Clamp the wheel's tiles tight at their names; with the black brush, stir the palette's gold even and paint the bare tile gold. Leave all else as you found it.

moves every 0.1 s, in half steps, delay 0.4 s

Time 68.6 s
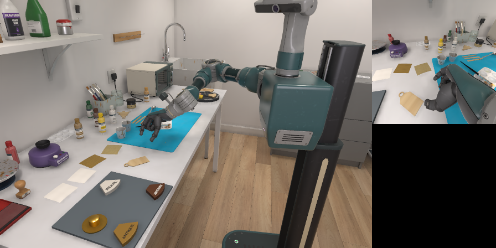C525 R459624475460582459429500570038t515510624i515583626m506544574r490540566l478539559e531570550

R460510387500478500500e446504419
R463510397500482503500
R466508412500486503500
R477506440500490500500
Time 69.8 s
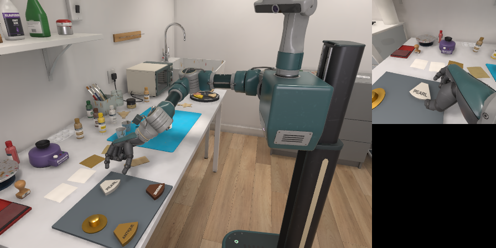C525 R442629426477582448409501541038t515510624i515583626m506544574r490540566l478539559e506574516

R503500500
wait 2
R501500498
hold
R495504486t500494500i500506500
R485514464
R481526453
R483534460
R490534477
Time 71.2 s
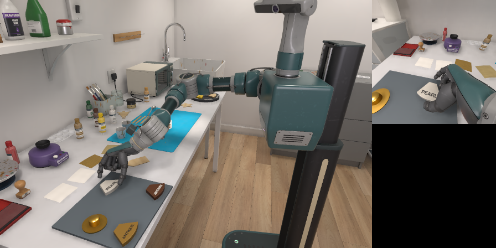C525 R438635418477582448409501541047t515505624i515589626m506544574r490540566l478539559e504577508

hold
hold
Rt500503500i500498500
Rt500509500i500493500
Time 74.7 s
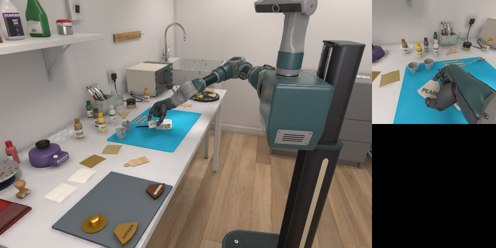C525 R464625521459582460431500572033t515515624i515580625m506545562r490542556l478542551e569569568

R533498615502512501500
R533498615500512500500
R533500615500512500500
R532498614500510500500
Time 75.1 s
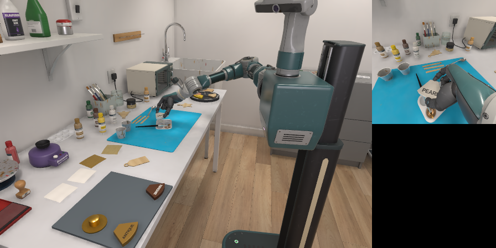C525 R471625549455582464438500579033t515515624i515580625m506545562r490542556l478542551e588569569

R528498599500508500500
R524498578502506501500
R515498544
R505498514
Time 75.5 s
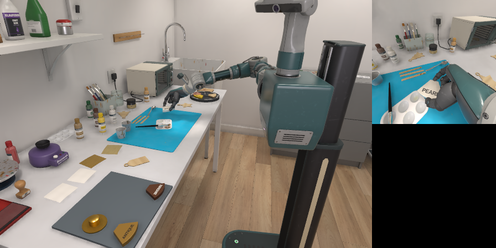C525 R477625571452582468444500583033t515515624i515580625m506545562r490542556l478542551e595569568

hold
hold
hold
hold
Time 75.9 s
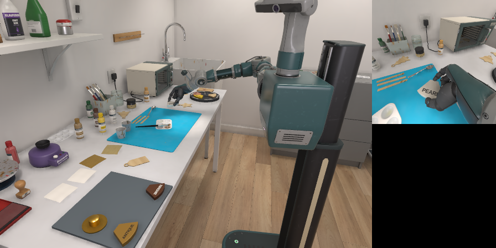C525 R481625589451582470448500585033t515515624i515580625m506545562r490542556l478542551e598568568

Rt502511499r500501500
R501498496
hold
R502498497
R502498497
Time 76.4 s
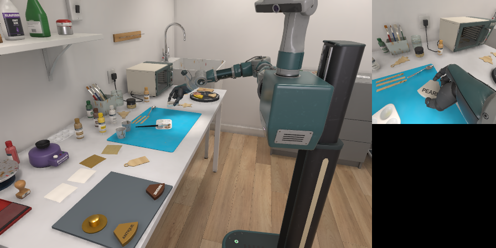C525 R481625589451582470448500585033t515515624i515580625m506545562r490542556l478542551e598568568

hold
B501497497
B502490487
B505480473
B507471459
B508463449
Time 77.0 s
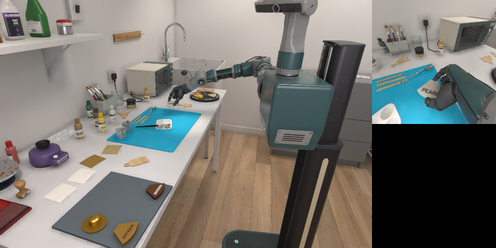C525 R481625589451582470448500585032t516515624i515580625m506545562r490543556l478542551e598568568

B509458442
B509456440
R501496496500500500500 B509458442
B508462447
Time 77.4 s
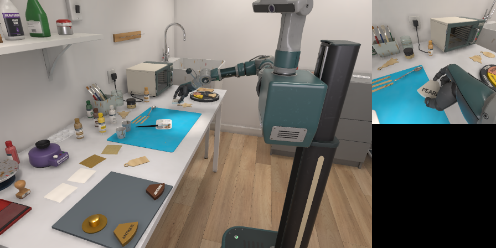C525 R493625607448582475456500590032t516515624i515580625m506545562r490543556l478542551e611568578

B506469456
B505477467
B503487482
hold
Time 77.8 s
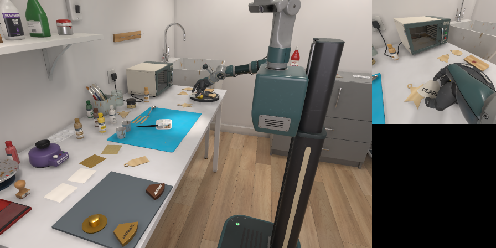C525 R523625641445582484472500596032t516515624i515580625m506545562r490543556l478542551e633568592

hold
hold
hold
hold
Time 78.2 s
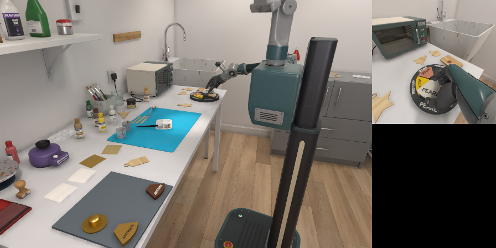C525 R539625655443582488480500598032t516515624i515580625m506545562r490543556l478542551e643568595

Rt500511499
hold
hold
R493518492500512500500
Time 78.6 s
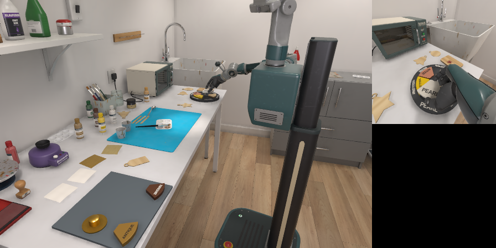C525 R538625654444582488480500598032t516515624i515580625m506545562r490543556l478542551e642568595

R484538491500524500500
R484542491500522500500
R492534494501512498500
R498520496
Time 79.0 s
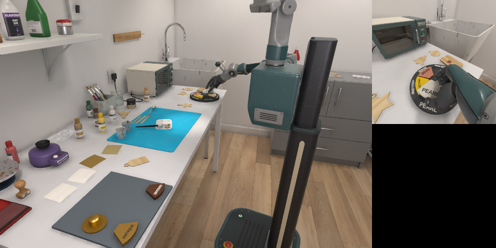C525 R539625654443582489481500598032t515515625i515580625m506545562r490543556l478542551e641568596

hold
hold
hold
hold
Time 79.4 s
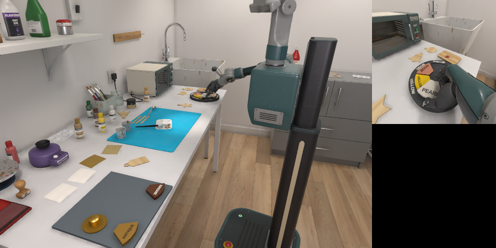C525 R536633653443582496493500600032t515515625i515580625m506545562r490543556l478542551e638569598

R501500496
R502502494
R502504494
R501506496499498502500
R500508497
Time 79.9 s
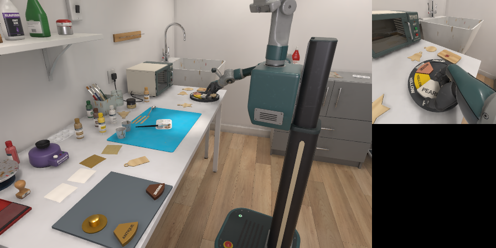C525 R536634653443582496493500600032t515515625i515580625m506545562r490543556l478542551e638569598

R501508498500500500500
hold
hold
hold
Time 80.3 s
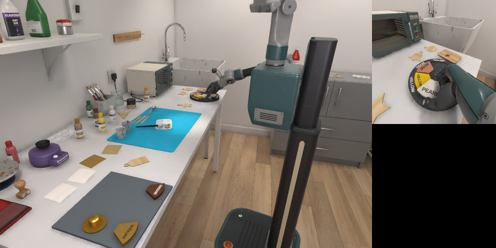C525 R536635653443582496492500600032t516515625i516580625m506545562r490543556l478542551e638569598

R501498498500500500500
hold
hold
R500500497
R500498497
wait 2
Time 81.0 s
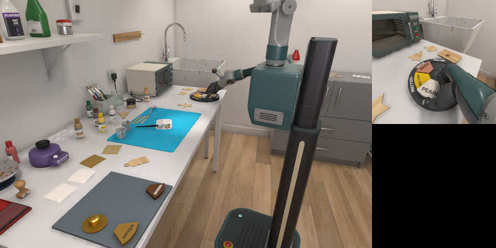C525 R536635653443582496493500600032t516515625i516580625m506545562r490543556l478542551e638569598

hold
Rt499507499i500492499
Rt500502500i500498500
Rt500499500i500501500
Rt500499500i500501500
Rt500498500i500502500
Rt500498500i500502500
Ri500502500
Rt500498500i500501500m500499503r500499502l500499502
Rm500499506r500499504l500499503
R501502498m500500507l501498506
R500504503m500500506r500499506l501499504
R500504507m500500506l500500503
R498500509r500499505l500500502
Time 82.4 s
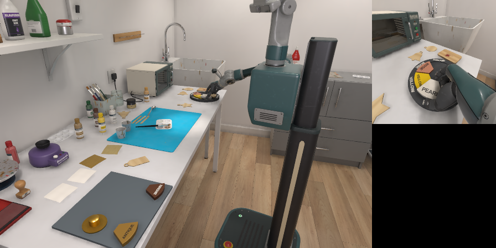C525 R536635653443582496493500600038t515511625i515583625m506544563r490542557l478542551e638569598

R500498507r500500502
R502498504r500500502
Rl501500501
R501496496
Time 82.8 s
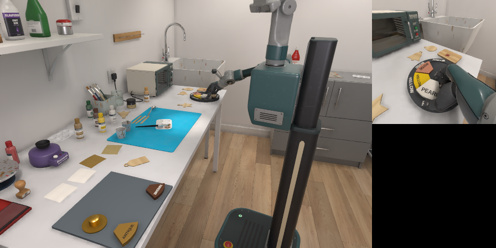C525 R536636655443582496493500600038t515510625i515583625m506544573r490541564l478540557e637569598

R502490494
R502480491l500499501
R502468491
R501458486500502500500
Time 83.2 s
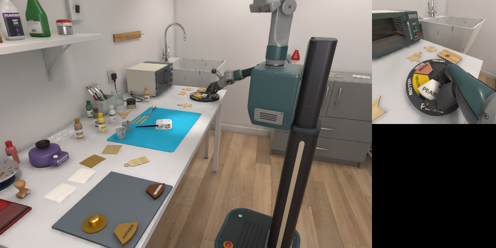C525 R536636656443582496493500600038t515510625i515583625m506544574r490540566l479540558e636569598

R501460466500508500500
R503468440500518500500
R503478412498538499500
R503484400498558499500
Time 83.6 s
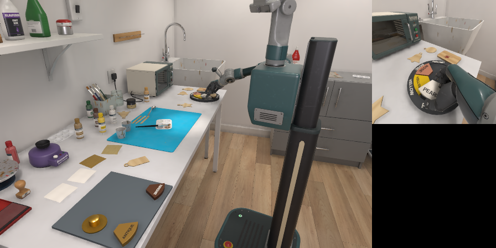C525 R536631655443582496493499600038t515510625i515583625m506544574r490540566l478539559e639569597

R500490400500566500500
R499496409500566500500
R499500414500566500500
R499500419500566500500
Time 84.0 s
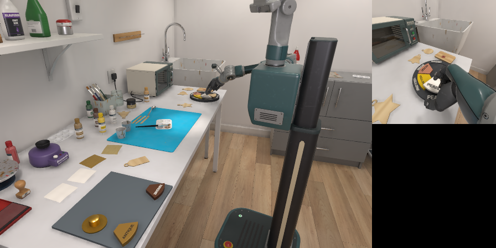C525 R537625641443582507513500599038t515510625i515583625m506544574r490540566l478539559e640568597

R498500423500564500500e380510527
R497502428498560499500e384494520
R497502438498552499500
R497500450498542499500
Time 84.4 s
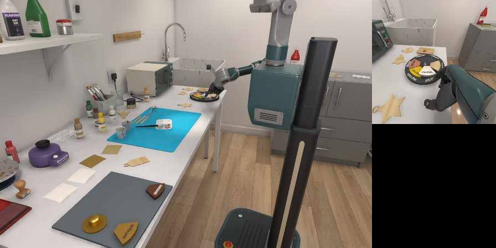C525 R538624623453582533558500582038t515510625i515583625m506544574r490540566l478539559e621571604

R500498460500538497500e415422496
R501498458500538497500e416428489
R499498444500550500500e409446481
R499500432500560500500e405466476
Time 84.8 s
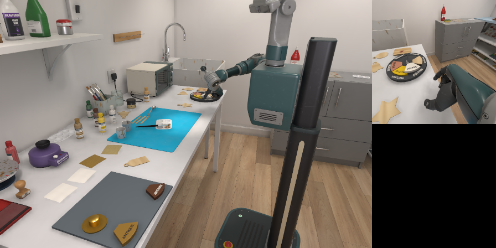C525 R538625610469582549585501553038t515510625i515583625m506544574r490540566l478539559e599567606

R495498424498566499500e414476475
R496500419497568500500e422474471
R498502413497568500500e430468467
R500502410499566502500e442482471
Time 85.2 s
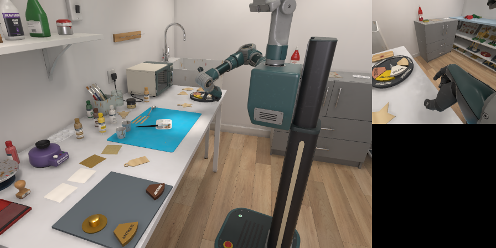C525 R538624601487581557597500523038t515510625i515583625m506544574r490540566l478539559e581555603

R499502414499558502500e463496482
R500502427497544500500e476506489
R499502454497526500500e488508496
hold
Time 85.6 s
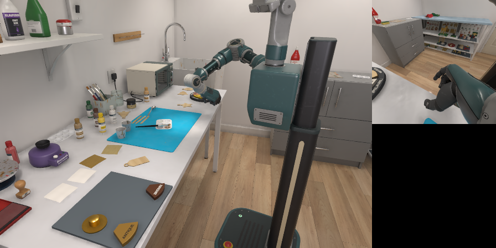C525 R539625584514581556597500475038t515510625i515583625m506544574r490540566l478539559e566549596

hold
hold
hold
B500503500
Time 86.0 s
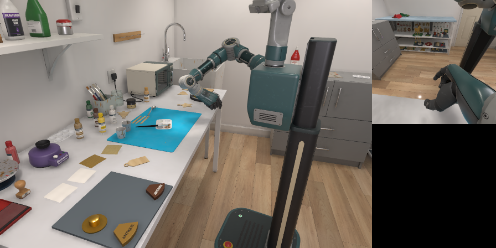C525 R540625571529582550587500451038t515510625i515583625m506544574r490540566l478539559e563550595

B500508501
B499514502
B498519502
B498525503
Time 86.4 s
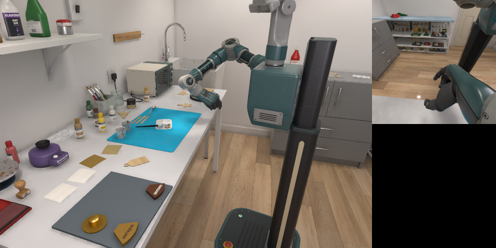C525 R539625571528582550587500450038t515510625i515583625m506544574r490540566l478539559e562550595

B498530503
B498536504
B497540504
B497545505
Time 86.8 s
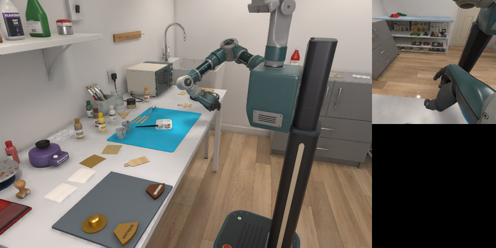C525 R536625564528582550587500451038t515510625i515583625m506544574r490540566l478539559e559550587

B497549506
B497554506
B496558506
B495561506
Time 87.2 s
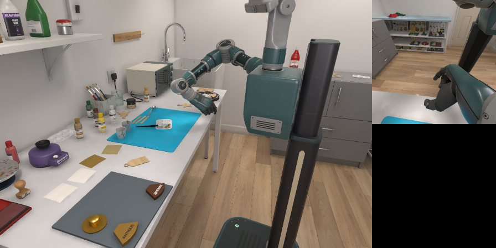C525 R528625548528582550588500452038t515510625i515583625m506544574r490540566l478539559e551550572

B495564507
B495567507
B495570508
B495572508
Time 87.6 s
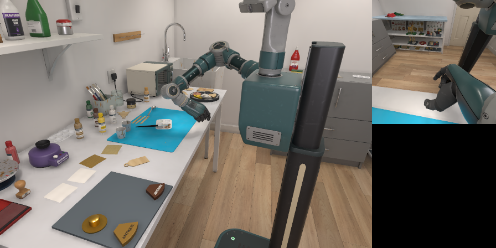C525 R518625524527582551589500454038t515510625i515583625m506544574r490540566l478539559e540550549

B495573508
B495575508
B495576508
B494576508
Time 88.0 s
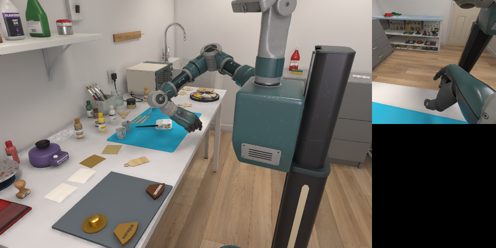C525 R505625495525582551590500456038t515510625i515583625m506544574r490540566l478539559e527550520

B494576508
B494576509
B495575508
B495573508
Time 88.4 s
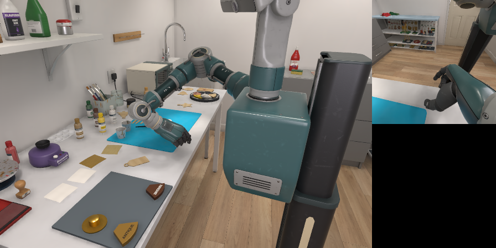C525 R493625463524582552591500458038t515510625i515583625m506544574r490540566l478539559e514550489

B495572508
B495570508
B495567507
B496564507
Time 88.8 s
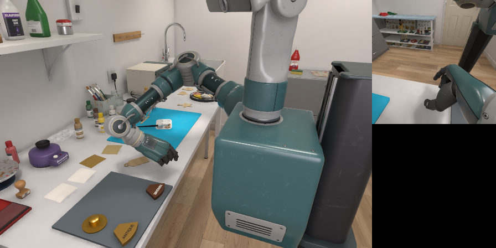C525 R481625431523582552592500460038t515510625i515583625m506544574r490540566l478539559e501550457

B496561507
B496558506
B496554505
B497549505
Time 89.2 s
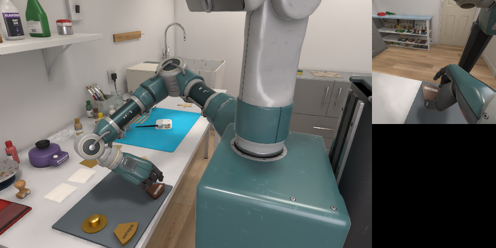C525 R472625406522582553592500462038t515510625i515583625m506544574r490540566l478539559e493550435

B497545505
B497540505
B497535504
B498530503
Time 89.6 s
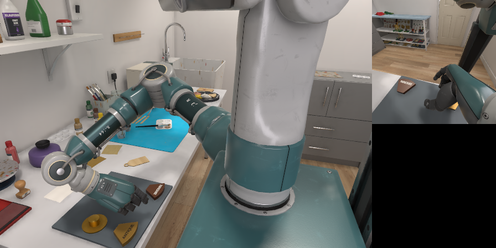C525 R464625381521582553593500463038t515510625i515583625m506544574r490540566l478539559e484550411

B499525502
B499520502
B499514502
B499508501
